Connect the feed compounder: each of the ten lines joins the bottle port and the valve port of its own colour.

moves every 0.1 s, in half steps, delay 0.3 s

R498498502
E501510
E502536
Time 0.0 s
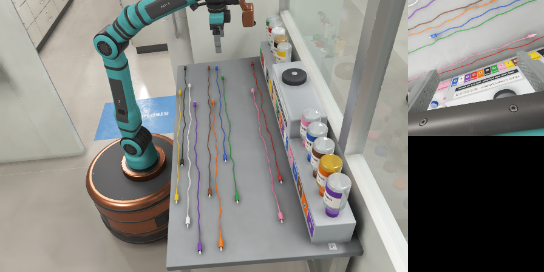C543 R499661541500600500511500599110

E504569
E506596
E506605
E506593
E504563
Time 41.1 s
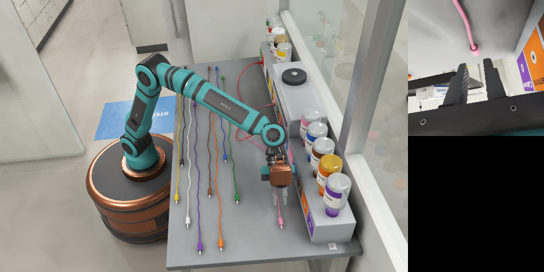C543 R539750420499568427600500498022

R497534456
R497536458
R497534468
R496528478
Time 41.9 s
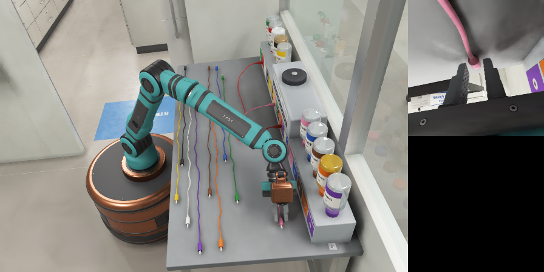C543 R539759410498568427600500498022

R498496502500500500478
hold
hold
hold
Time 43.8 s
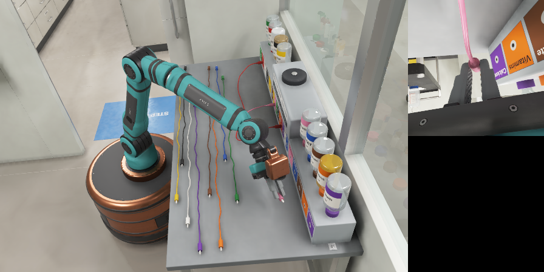C543 R539739425535568436587500549013

R501496623501430499500
R503498621501430499500
R505500621502430499500
R510504618502430499500
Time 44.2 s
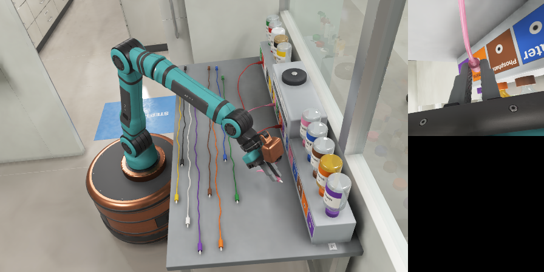C543 R540738444556568453563501577013

R515510613502430499500
R527526590502434499500
R537542567502442499500
R543552539502456500500
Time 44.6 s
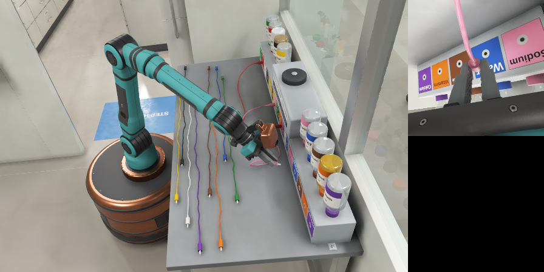C543 R541739462569568477531501595013

R540550522502472500500
R528534511
hold
R504502504500496498500
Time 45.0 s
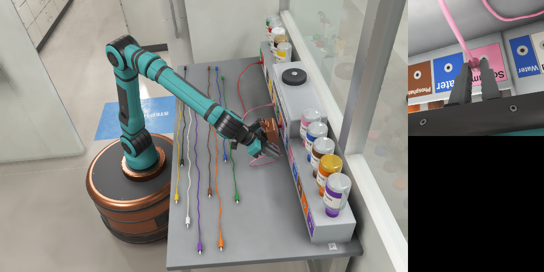C543 R545744472573568497504501600013

hold
hold
R498498500500500500500
hold
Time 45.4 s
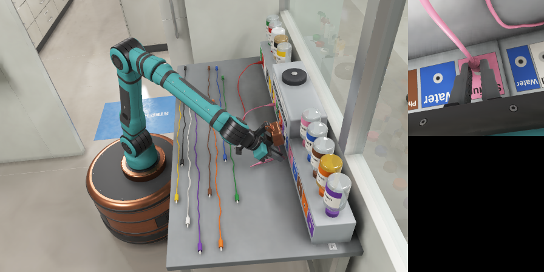C543 R549749473573568502497500600013

R498498502
R502498502
R508498502
R516496503
R522496503
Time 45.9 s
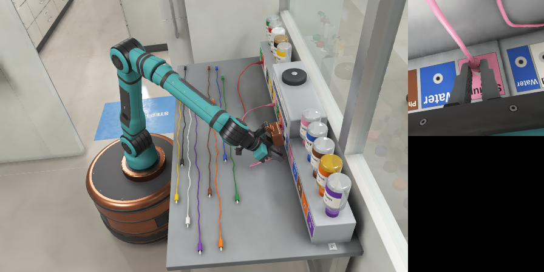C543 R549749473573568503497500600013

R524496503
R524496503
R524496503
R524496503
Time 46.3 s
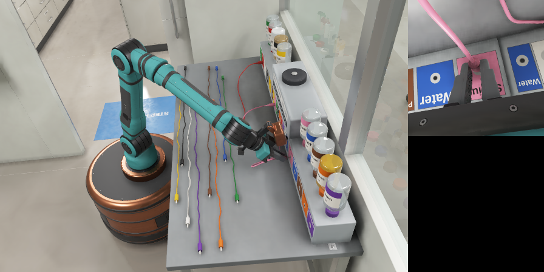C543 R552749473573568503497500600013

R520496503
hold
hold
hold
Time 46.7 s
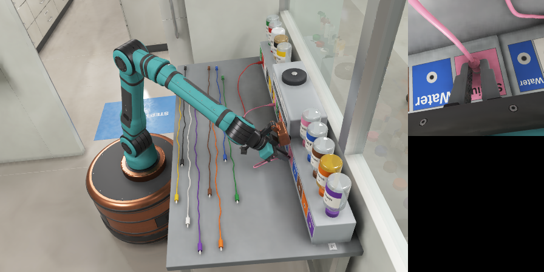C543 R554749473572569503496500600013

hold
R502496502
R498496502
R496496502
hold
